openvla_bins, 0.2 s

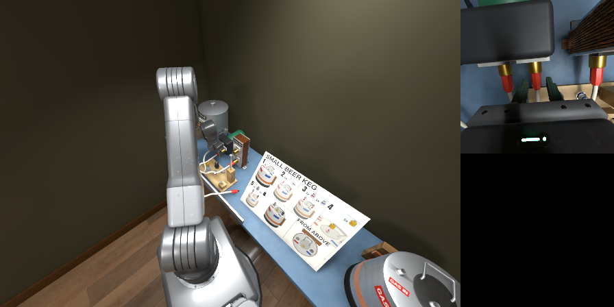R -75 -2 987, 16 58 80, 66 54 -52, 36. Base. Camera 1528, 0 -70 -72

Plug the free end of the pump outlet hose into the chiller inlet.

126 126 122 128 128 128 84 128 128 128
